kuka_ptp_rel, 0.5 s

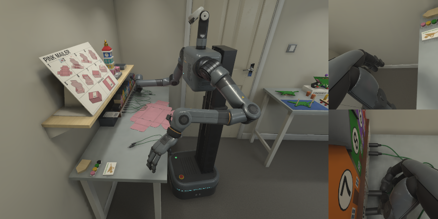R joints 8 26 7 75 -5 -77 130, 519 -573 21, 51 -2 -86, -53 -80 -29, 0, tips 16 36 107, 25 55 108, 6 44 67, -13 41 60. L joints -36 49 23 127 35 -65 37, 386 525 175, 0 0 -100, -88 -47 0, 96, tips 17 13 122, 29 -106 123, 6 -107 125, -18 -107 121. Torso joints 736. Base. Camera 446 1035 743, -13 -85 -51, -99 15 0

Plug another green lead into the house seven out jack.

R: PTP_REL {A1 2.09, A2 0.04, A3 -0.56, A4 -2.19, A5 -0.19, A6 0.02, A7 0.26}
R: GRIP(0.1)
R: SET_thumb({thumb_x 0.3, thumb_y 4.3, thumb_z -2.2})
R: SET_index({index_x -1.0, index_y -2.5, index_z -2.2})
R: SET_middle({middle_x 0.0, middle_y 1.0, middle_z -0.8})
R: SET_ring({ring_x -0.1, ring_y 0.3, ring_z -1.6})
L: PTP_REL {A1 0.33, A2 0.18, A3 -0.27, A4 -0.26, A5 -0.05, A6 -0.08, A7 0.11}
SET_base({forward -0.2, left 0.0, turn_left -0.12})
